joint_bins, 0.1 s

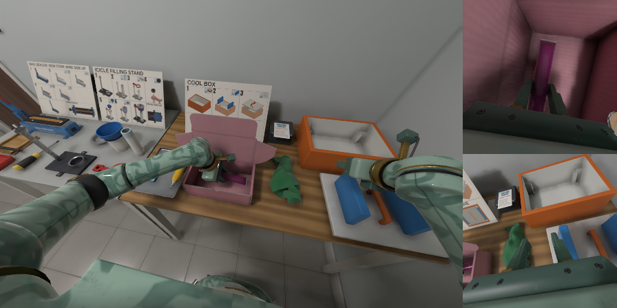R joints 25 44 -17 134 62 -108 75, 496 -278 217, 71 1 -71, 0 -100 -1, 45. L joints 49 35 -61 100 74 -82 -16, 498 119 39, 24 -30 -92, -97 0 -26, 32. Torso joints 314. Base. Head 11 49. Camera 152 16 587, 65 13 -75, 20 -98 0

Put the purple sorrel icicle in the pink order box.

128 128 128 128 128 128 128 103 128 128 128 128 128 129 128 0 128 128 128 128 128 128
